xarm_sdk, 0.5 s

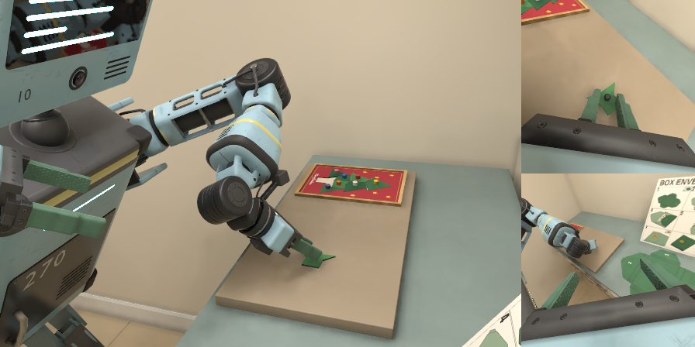R 352 -169 297, 58 64 -50, 73 -68 -3, 110. L 513 192 49, 55 52 -66, 69 -72 1, 28. Base. Camera 727 -542 522, -35 85 -38, 93 36 -5
right.set_servo_cartesian([351.9, -168.9, 296.9, -176.3, -60.1, 43.6])
right.set_gripper_position(850)
left.set_servo_cartesian([513.2, 192.3, 48.8, 179.4, -48.8, 44.0])
left.set_gripper_position(215)
base.move(0.0, 0.0, 0.0)

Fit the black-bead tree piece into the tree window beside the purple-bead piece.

right.set_servo_cartesian([351.7, -169.1, 297.0, -176.3, -60.1, 43.6])
left.set_servo_cartesian([519.4, 198.0, 41.2, 179.3, -48.8, 44.0])
base.move(-0.2, 0.2, 0.0)
